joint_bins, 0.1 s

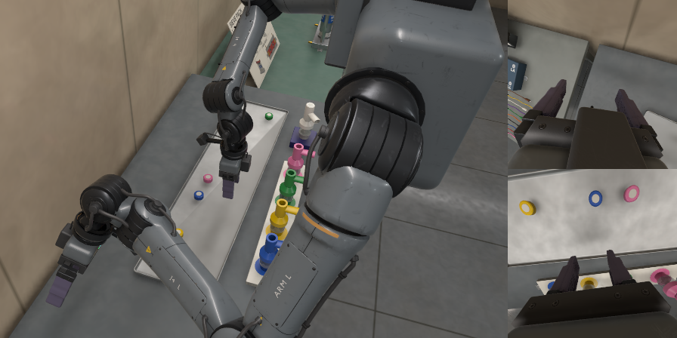R joints 71 32 -119 110 -58 -28 -18, 305 -152 113, -1 0 -100, 4 -100 0, 53. L joints 12 29 -34 106 32 -95 8, 502 298 221, 33 35 -88, 16 -94 -31, 94. Torso joints 651. Base. Camera 101 701 1010, 12 -72 -68, -96 -25 9

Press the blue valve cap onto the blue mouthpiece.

126 125 127 112 135 135 119 143 128 128 128 128 128 128 128 255 129 128 128 128
